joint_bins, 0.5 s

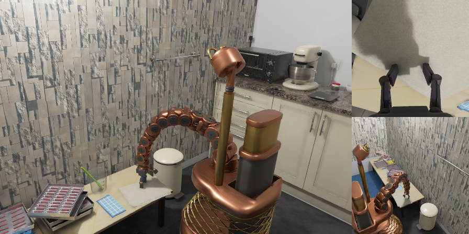R joints -13 23 -14 20 21 9 -12, 532 253 13, 0 0 -100, -56 83 0, 61. Torso joints 288. Camera -800 1289 1196, 66 -66 -37, -69 -72 5

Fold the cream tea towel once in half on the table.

140 134 123 116 102 138 131 159 128
